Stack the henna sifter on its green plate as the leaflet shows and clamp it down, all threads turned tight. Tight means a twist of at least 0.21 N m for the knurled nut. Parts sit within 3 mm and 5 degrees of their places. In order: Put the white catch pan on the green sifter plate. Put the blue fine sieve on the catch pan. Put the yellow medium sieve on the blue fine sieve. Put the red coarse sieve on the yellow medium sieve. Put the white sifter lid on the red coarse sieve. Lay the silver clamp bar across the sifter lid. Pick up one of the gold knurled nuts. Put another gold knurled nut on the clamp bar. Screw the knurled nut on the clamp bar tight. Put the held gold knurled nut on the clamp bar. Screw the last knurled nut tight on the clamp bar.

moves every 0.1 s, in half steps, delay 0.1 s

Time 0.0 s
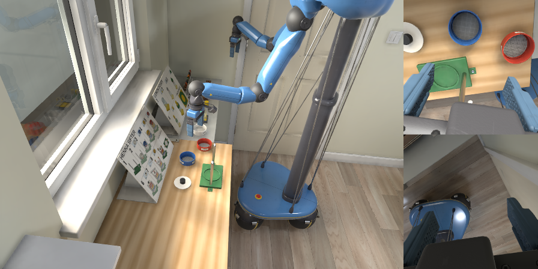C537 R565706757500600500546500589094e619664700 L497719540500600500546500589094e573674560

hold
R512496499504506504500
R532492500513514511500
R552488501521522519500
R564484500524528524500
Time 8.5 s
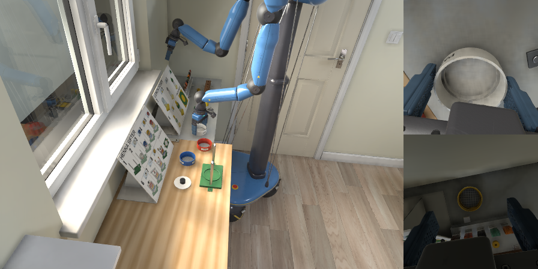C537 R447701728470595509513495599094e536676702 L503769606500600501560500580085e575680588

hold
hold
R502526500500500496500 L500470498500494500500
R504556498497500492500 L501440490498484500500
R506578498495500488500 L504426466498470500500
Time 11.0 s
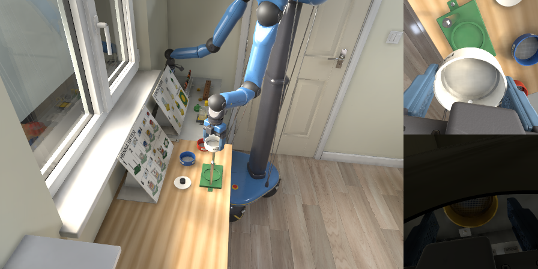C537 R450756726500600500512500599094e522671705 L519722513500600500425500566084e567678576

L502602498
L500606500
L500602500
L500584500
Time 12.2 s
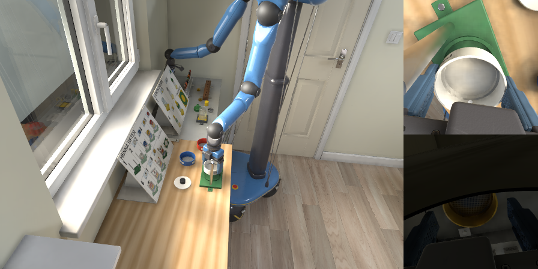C537 R450756726500600500512500599094e523671705 L519758512500600499425500566083e565678574

L504530494
L500520498
L500516500
L500512502
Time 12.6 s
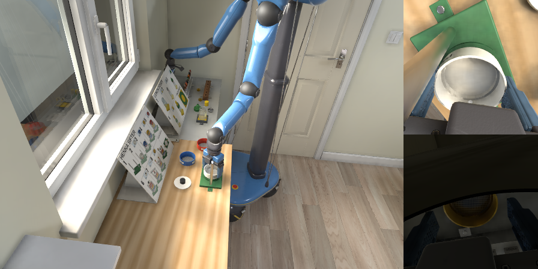C537 R450756726500600500512500599094e523671705 L519764511500600500425500566083e564677571

L500506502
hold
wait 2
L500500500500500500511
R500500502
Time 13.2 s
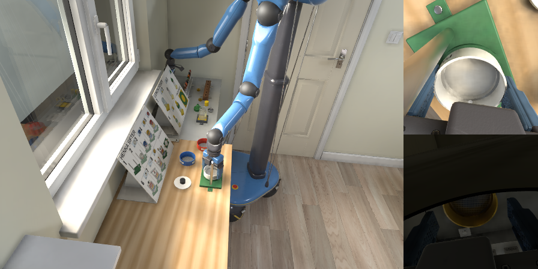C537 R450756726500600500512500599094e523671705 L519765511500600500425500566083e564677571

hold
hold
hold
L502498500
L502496500
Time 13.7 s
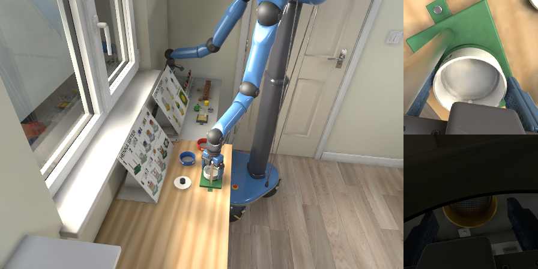C537 R450756727500600500512500599094e522671706 L519765511500600500425500566094e564677571

L500492500
L500470500
L500442500
L500414500
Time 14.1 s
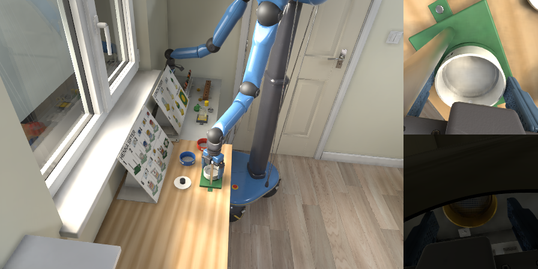C537 R450756727500600500512500599094e522671706 L519760511500600499425500566094e565678573

L500398500
L500390500
L500390500
L498396500
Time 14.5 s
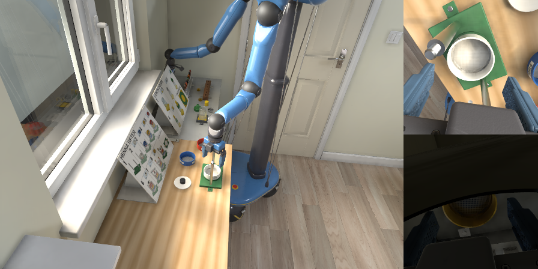C537 R450756727500600500512500599094e522671706 L519741511499600499425500566094e567678576

L494406504
L481432515502508500500
L464462530502518500500
L443496548502528498500
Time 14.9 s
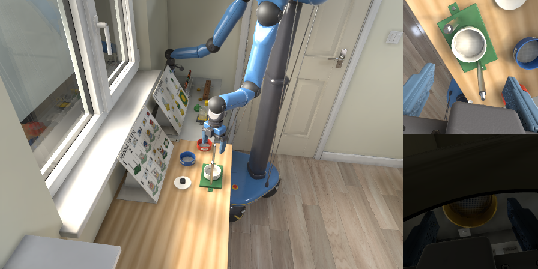C537 R450756727500600500512500599094e522671706 L518722513499600499427500568094e566678575

L430526559502534498500
L432550563502536500500
L438566560502536502500
L447580554500530502500
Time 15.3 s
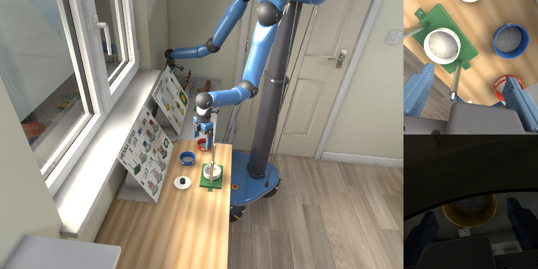C537 R450756727500600500512500599094e522671706 L502728526501600501448500585094e563678577

L453586547500522502500
L455588541500512502500
L454586535
L464572526
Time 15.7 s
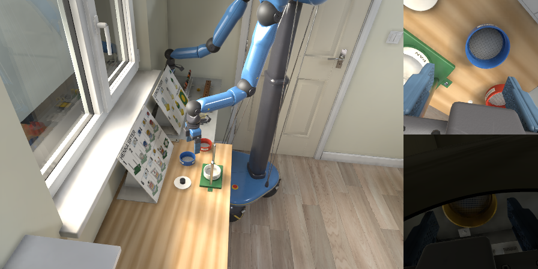C537 R450756727500600500512500599094e522671706 L492747536500600501460500592094e558677577

L477552516
L490528507
hold
L502500500
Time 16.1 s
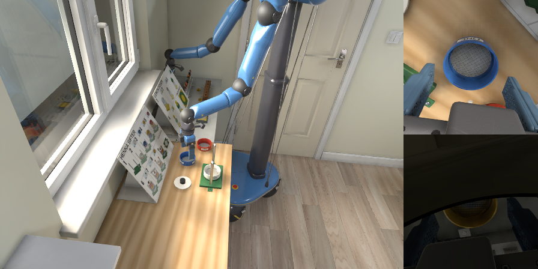C537 R450756727500600500512500599094e522671706 L487756539500600500460500592094e555676576

hold
L500504500
L498520500498500500500
L498538498
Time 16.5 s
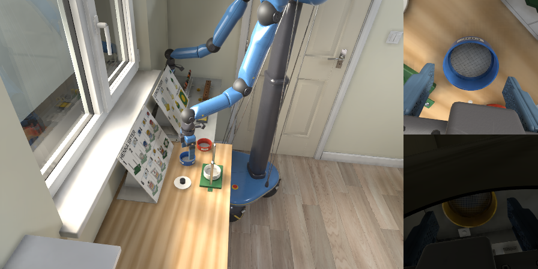C537 R450756727500600500512500599094e522671706 L488756539500600501460499592094e555676576

L500542500
L500540500
L500532500
L500524500
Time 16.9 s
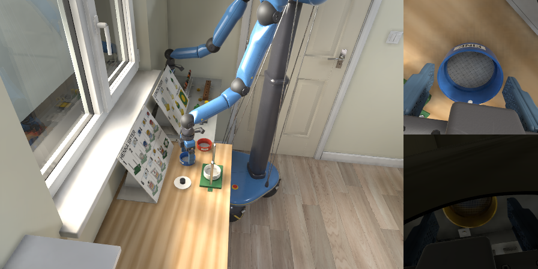C537 R450756727500600500512500599094e522671706 L487766539500600500460500592094e551675574

L500512500
L502504500500502500500
hold
L500498500500500500478
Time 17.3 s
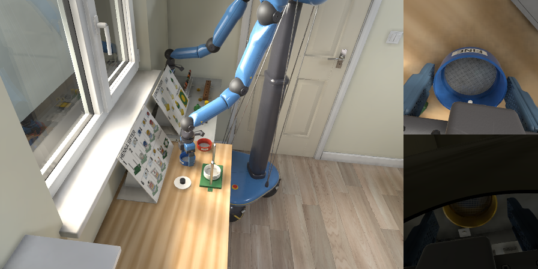C537 R450756727500600500512500599094e522671706 L487769539500600500461500592094e550675574

hold
hold
hold
hold
hold
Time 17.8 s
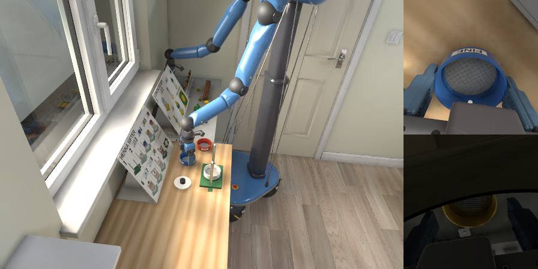C537 R450756727500600500512500599094e522671706 L487768539500600500461500592085e550675574

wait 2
L502470500
L504436496500498500500
L515414487500490498500
L526404476502480498500
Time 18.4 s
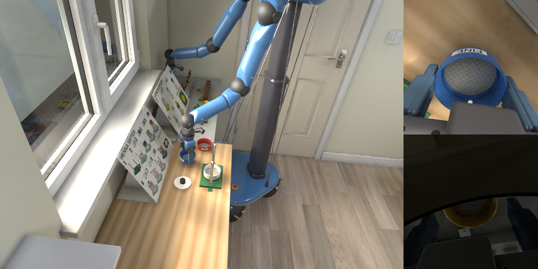C537 R450756727500600500512500599094e522671706 L487762539499600500460500592085e554676576

L536400466502476498500
L542402461502474498500
L546406461502474498500
L550410461500474498500
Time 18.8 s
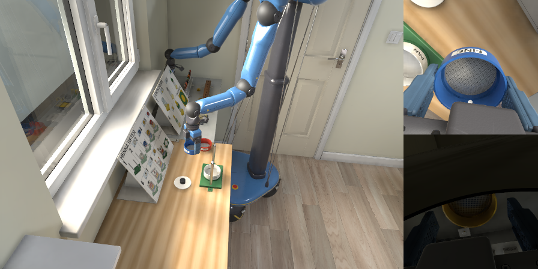C537 R450756727500600500512500599094e522671706 L495741532500600500446500584085e560678577

L557416456500474498500
L565426450500476498500
L570444443500478500500
L570464441498482500500
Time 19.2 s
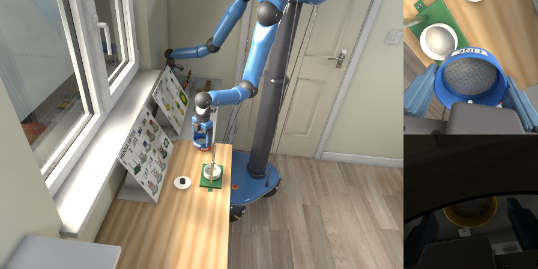C537 R450756727500600500512500599094e522671706 L507722523500600501431500572085e564678576

L557496450
L538528463
L519562481
L508588493
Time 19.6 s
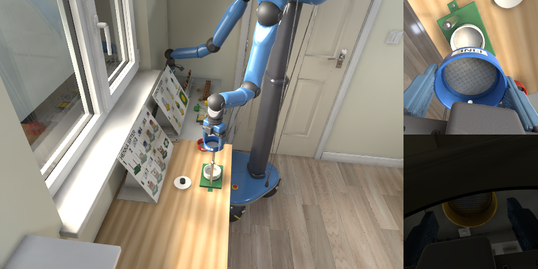C537 R450756727500600500512500599094e522671706 L519721512500600500425500566085e566678575

L502602500
L500602500
L500584500
L500560500
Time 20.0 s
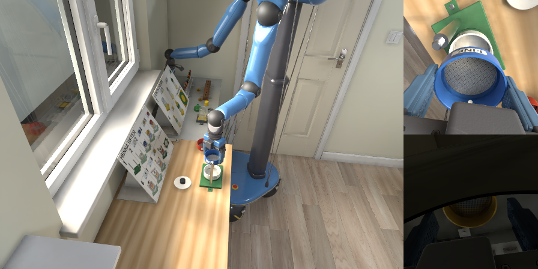C537 R450756727500600500512500599094e522671706 L519742511501600500425500566085e566678575

L500530502
L500508502
hold
hold
